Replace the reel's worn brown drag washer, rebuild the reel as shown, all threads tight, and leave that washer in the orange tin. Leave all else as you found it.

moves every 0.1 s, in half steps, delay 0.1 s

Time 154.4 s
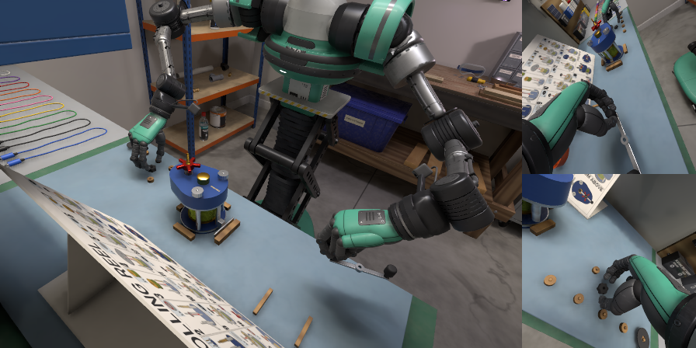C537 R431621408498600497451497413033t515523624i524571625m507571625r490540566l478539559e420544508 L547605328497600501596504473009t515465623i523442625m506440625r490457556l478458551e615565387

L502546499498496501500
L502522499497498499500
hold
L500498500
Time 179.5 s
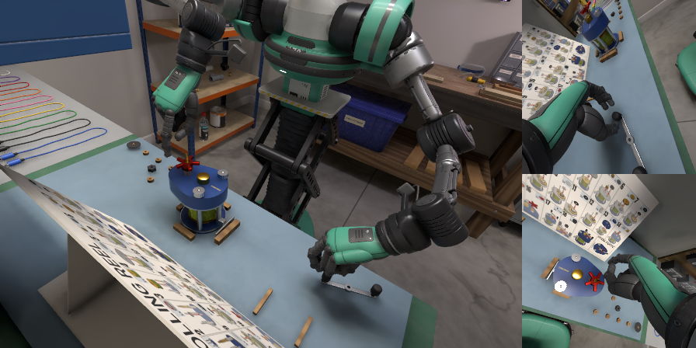C537 R466578376510598514437517424000t533578594i529610621m505540564r490538558l478537554e431516460 L548615328498600497597502476032t515477624i524430625m506430625r490460566l479461560e616568390

R507512484477506518500e507496491
hold
hold
hold
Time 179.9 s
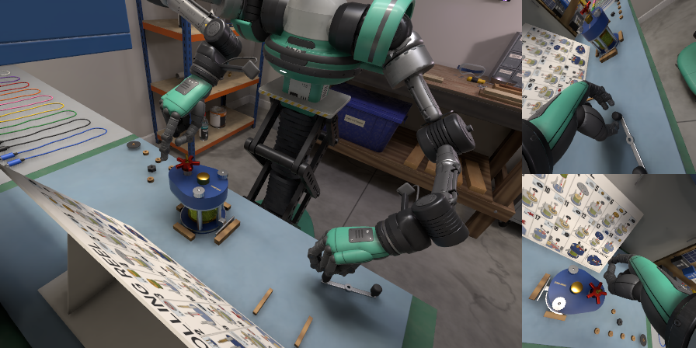C537 R466580372500600500433500426000t533578594i529610621m505540564r490538558l478537554e433515458 L548615328497600497597502476032t515477624i524430625m506430625r490460566l479461560e616568390

hold
R500500500t499495507i498500501m500500501
Rt497476522i493499502m500501503r500500501l501500501
Rt490439532i490497502m501501505r500500502
Rt487426522i491495502m501503508r500501505l501500502
Rt485437506i493496501m501502507l501501504
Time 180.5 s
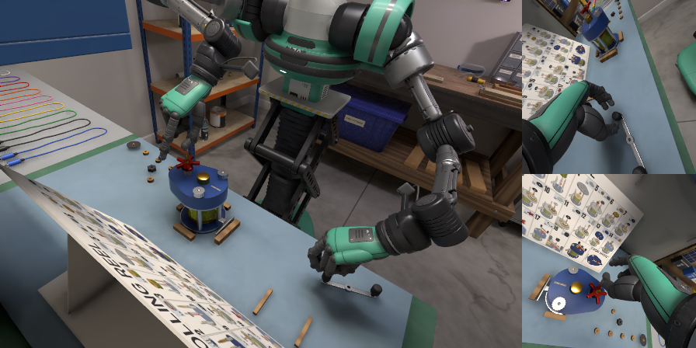C537 R466580372500600500433500426007t530552618i522609623m506541567r490538559l478537555e433515458 L548615327498600497597502476032t515477624i524430625m506430625r490460566l479461560e616568390

Rt490464496m500502505
Rr500501502l500501502
hold
Rt500503501i500498501r500501502l500501501
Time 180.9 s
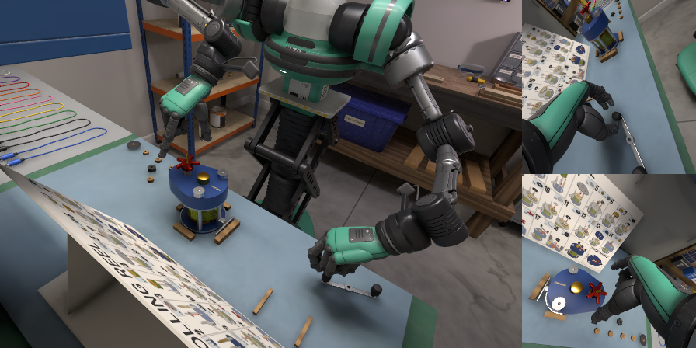C537 R466580372500600500433500426068t516491624i516605624m506543574r490539564l479538558e433515458 L548615328498600497597502476032t515477624i524430625m506430625r490460566l479461560e616568390

R498498501500502500500t500510501i500493501
R499498503500504500500t500511501i500489501
R499500503500506500500t500511499i500489500
R497500503500506500500t500509495i500492498
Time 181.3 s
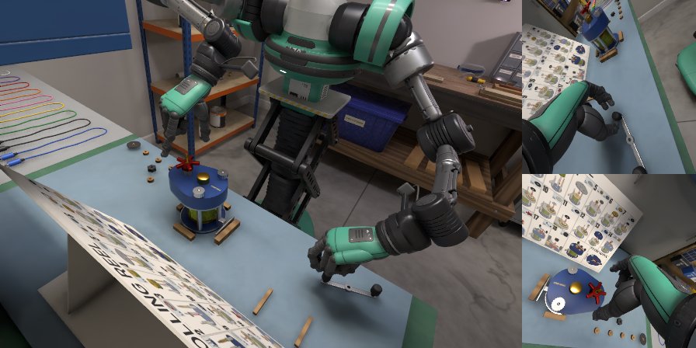C537 R466580372500600500432500427057t515498625i515597626m506543574r490540566l479539560e433515458 L548615328498600497597502476032t515477624i524430625m506430625r490460566l479461560e616568390

R495500504500508500500t500510489i500491490
R496502506498508501500t500511484i500488483
R498504505498510501500t501510487i501490485
R497504503500510500500t501511493i501491492
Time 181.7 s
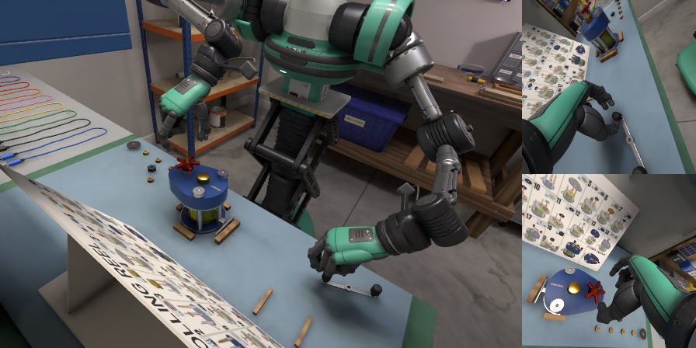C537 R465580373500600500428500430035t516512614i516581616m506543574r490540566l479539560e433516458 L548615327498600497597502476032t515477624i524430625m506430625r490460566l479461560e616568390

R499504503502512499500t500501499i500501501
R499506503500512500500t500505498i500496498m500500498r500501499l500500499
R499508503500512500500t500503499i500495499m500500501r500500501l501500500
R498508501500510500500i500498498m500500501
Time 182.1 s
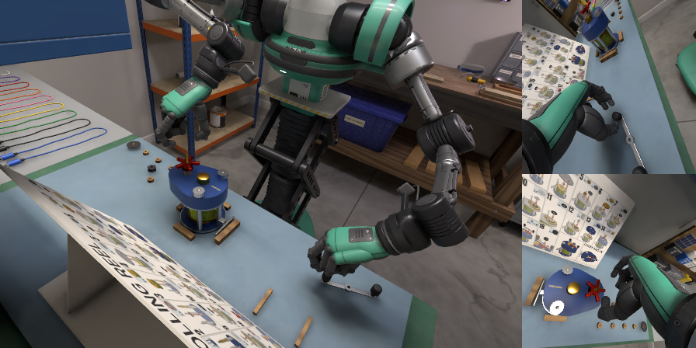C537 R465581374500600500423500437025t516519607i516576609m506543574r490540565l479539559e434516457 L548615327498600497597502476032t515477624i524430625m506430625r490460566l479461560e616568390

R500508500500510500500i500498500m500500501
R500508500500510500500t500499500i500498500r499500500
R501508502500508500500t500502499i501494499m500500497r500500498l500500498
R501508502500506500500t500499500i500499500m500500499r500501500l499500500
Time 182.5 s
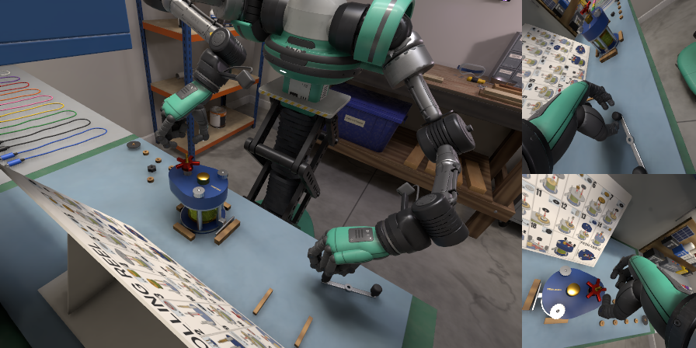C537 R465583374500600500418500443020t516522606i517571607m506543574r490540566l479539560e435518455 L548615328498600497597502476032t515477624i524430625m506430625r490460566l479461560e616568390

R500510500500504500500t500503499i500498499r500500499l500500499
R498514501500504500500t501500501i500502501m500500502r500500501l500500501
R498518501
R500518500500502500500e503500497
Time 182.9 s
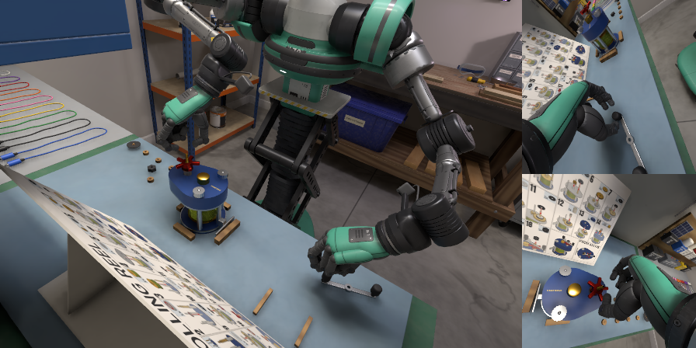C537 R465585374500600500416500446017t516524606i517568607m506543573r490540565l479539559e435519454 L548615328498600497597502476032t515477624i524430625m506430625r490460566l479461560e616568390

R502518499
R502514499
R501512502
R499508503
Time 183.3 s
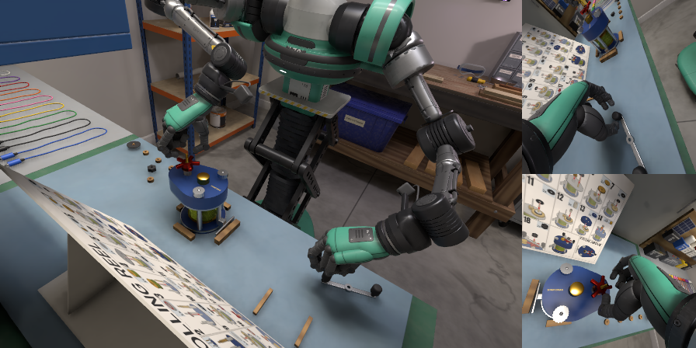C537 R465590374500600500415500447018t517523607i517570608m506543575r490540566l479539560e436520453 L548615327498600497597502476032t515477624i524430625m506430625r490460566l479461560e616567390

hold
R500502500
hold
hold
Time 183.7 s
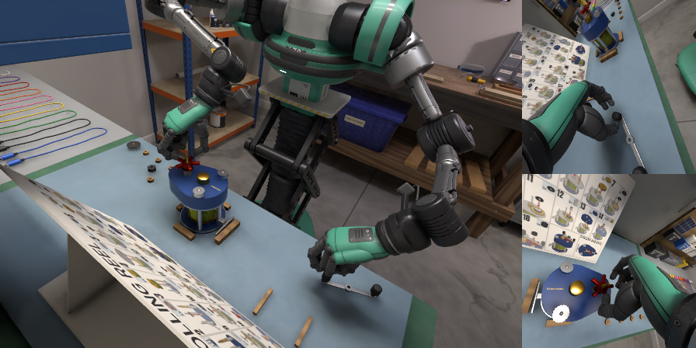C537 R465591374500600500415500447018t517523607i517570608m506543575r490540566l479539560e436520453 L548615328498600497597502476032t515477624i524430625m506430625r490460566l479461560e616568390

R500500500500504500500
R501504502500510500500
R501508502500512500500
R500512500500510500500
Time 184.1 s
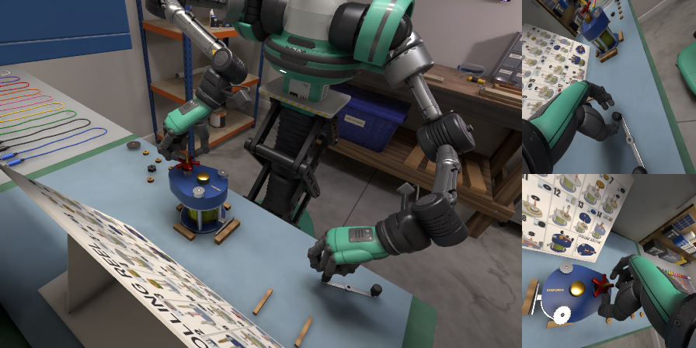C537 R465592374500600500413500451018t517523607i517570608m506543575r490540566l479539560e436521453 L548615328498600497597502476032t515477624i524430625m506430625r490460566l479461560e616568390

R500516500500506500500
R501518502t500503500i500497500
R501512502t500505500i500495500
Ri500495500
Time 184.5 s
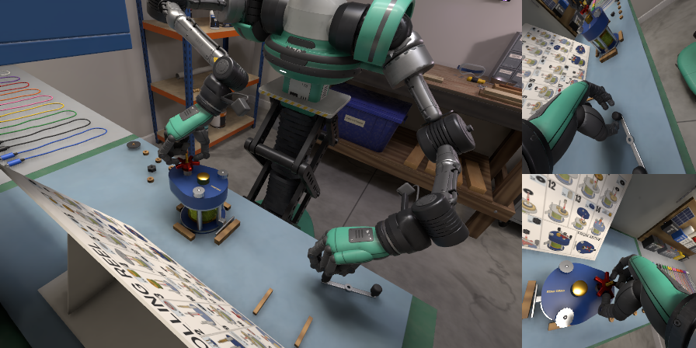C537 R465595374500600500411500454016t517525607i517568608m506543575r490540566l479539560e437523452 L548615327498600497597502476032t515477624i524430625m506430625r490460566l479461560e616568390

Rt500503500i500496500
hold
Rt500502500i500499500
Rt500499499i500498499m500500499
Rt500501498i501496498m500500497r500500497l500501498
Rl501500497
Rt500502499i501495498m500500497r500500497l501500497
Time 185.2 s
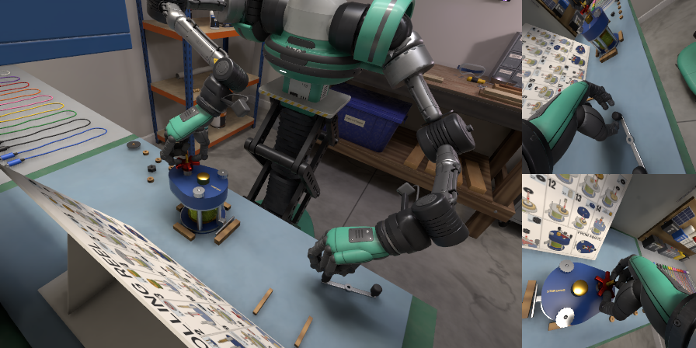C537 R465595374500600500411500454010t517529606i518564608m506543573r490540566l479539559e437523451 L548615327498600497597502476032t515477624i524430625m506430625r490460566l479461560e616568390

R500498500500494500500t500502500m500500497r500500497l501500498
R497498499501464502500t500503500m500500497r500500497l500500498
R494498496501432502500m500500497r500500497l500500498e464482544
R493498494500418500500t500501499i501497499m500500497r500501498l500501498
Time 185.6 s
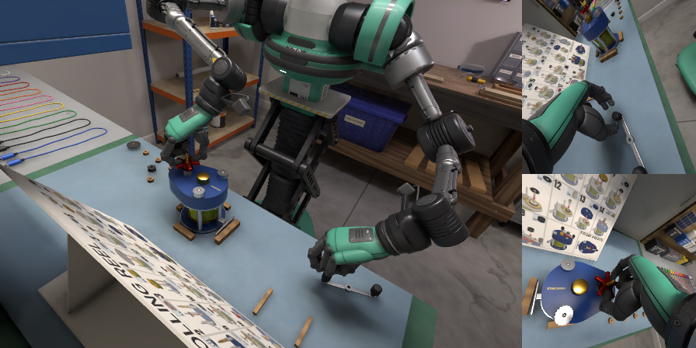C537 R465595374500600500413500450009t518530606i518563608m506544570r490540562l479539556e436523453 L548615327497600497597502476032t515477624i524430625m506430625r490460566l479461560e616567390

R495498493500414500500i500497499
R495498493500414500500m500501500l500501500e466492554
R497498493499414498500m500500501e475490544
R500498494499416498500t499501500r499501501l500500501e484492530
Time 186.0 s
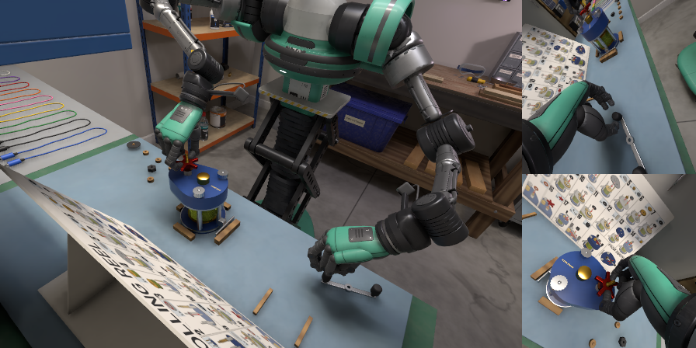C537 R464595373499600501465500406008t518530606i518562608m506544567r491541559l479540554e428521464 L548615328497600497597502476032t515477624i524430625m506430625r490460566l479461560e616568390

R500498494499418498500t499500500i500498500m500500502r499500502l500499501e493486516
R502498493499424498500m500500502l500499502
R502498493499430498500m500500503r500500502
R502500495500432500500i500499499r500500502l501500502e499554496
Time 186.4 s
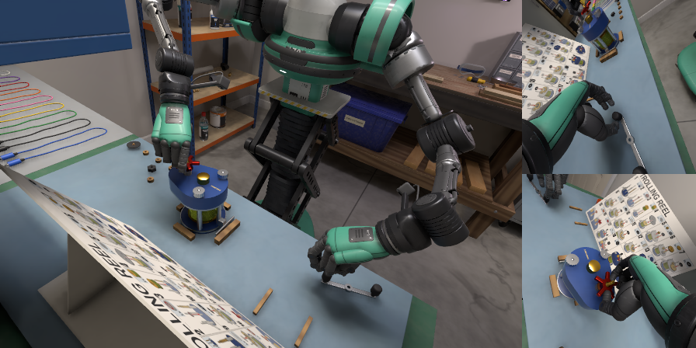C537 R464595372500600500524500403009t518529606i518562608m506544569r490541561l478540555e426519468 L548615327497600497597502476032t515477624i524430625m506430625r490460566l479461560e616567390

R505500496502426499500m500500502e506574487
R505500496501428497500r500500501
R504498499500454496500m500500501r500500501l500500501
Rm500500501
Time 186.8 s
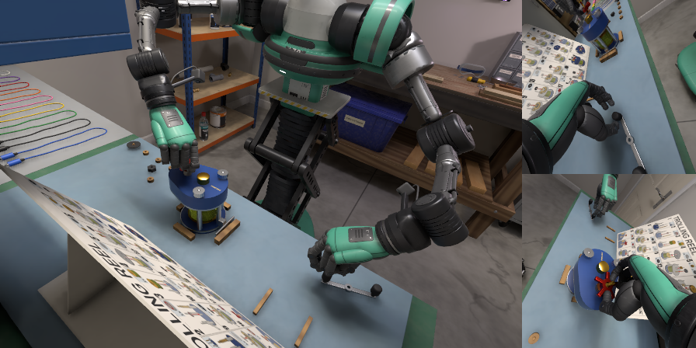C537 R464595370500600500569500427009t517529606i518563608m506543571r490541563l479540557e427531466 L548615328498600497597502476032t515477624i524430625m506430625r490460566l479461560e616568390

R503496501500498500500
Rm500500501r500500501
R500498500
hold
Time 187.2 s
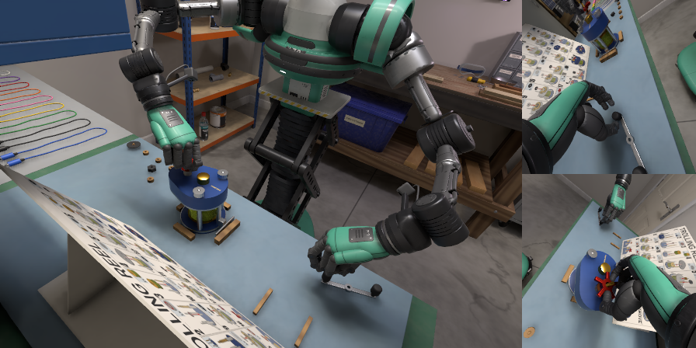C537 R465594370500600499574499432009t517529606i518563608m506543572r490541564l478540558e428532465 L548615328498600497597502476032t515477624i524430625m506430625r490460566l479461560e616568390

hold
R500494500
R500478500
R500458500
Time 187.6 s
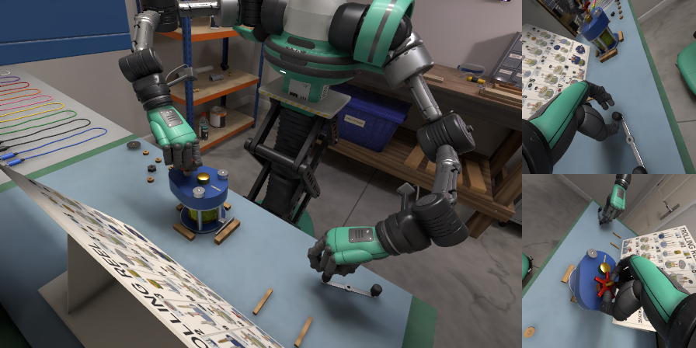C537 R464594370500600500574500432009t517529606i518563608m506543572r490541565l478540558e428532465 L548615327498600497597502476032t515477624i524430625m506430625r490460566l479461560e616568390

R501446502
R497442503
R480454508500510500500
R459470516500524500500e483474533
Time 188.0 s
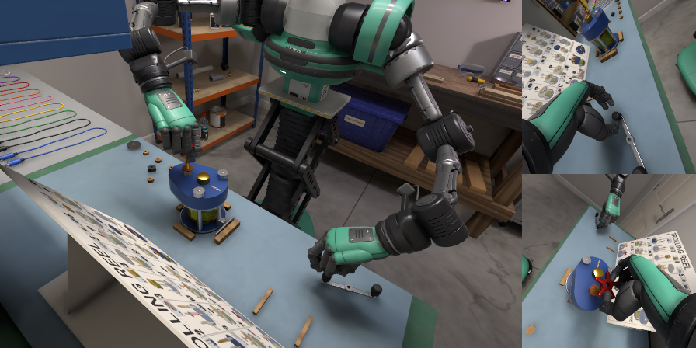C537 R464584370500600500574499432009t517529606i518563608m506543572r490541565l478540558e427528466 L548615327497600497597502476032t515477624i524430625m506430625r490460566l479461560e616568390

R430482525502538499500e477474550
R410492533502548499500e473478569
R407508537500556500500
R414522534500558500500
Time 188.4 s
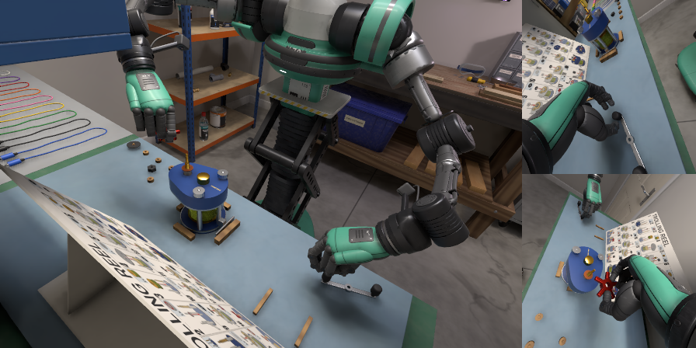C537 R451579375501600500554500416009t517529606i518563608m506543572r490541565l478540558e422523476 L548615327497600497597502476032t515477624i524430625m506430625r490460566l479461560e616568390

R438552522500560500500
R464582512500560500500
R487600505500558500500
R494608502500558500500
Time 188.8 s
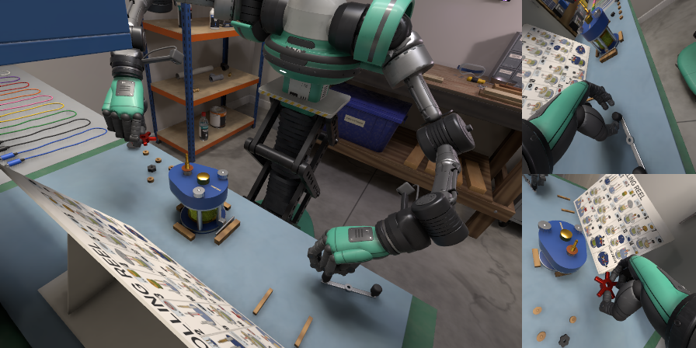C537 R438587380501600500518500402009t517529606i518563608m506543572r490541565l478540558e420523485 L548615328497600497597502476032t515477624i524430625m506430625r490460566l479461560e616568390

R498610501500558500500e508540471
R500608500498556501500e513550467
R500598500498550501500
R500584500498540501500
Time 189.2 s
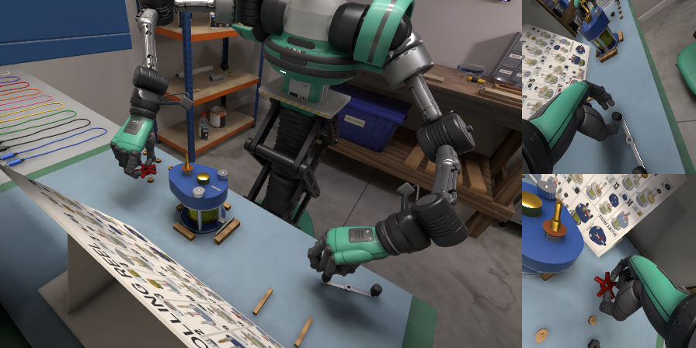C537 R436613381502600500471500404009t517529606i518563608m506543572r490541565l478540558e421532481 L548615328498600497597502476032t515477624i524430625m506430625r490460566l479461560e616568390

R501566502501524502500
R500544500501512502500
R500522500
hold
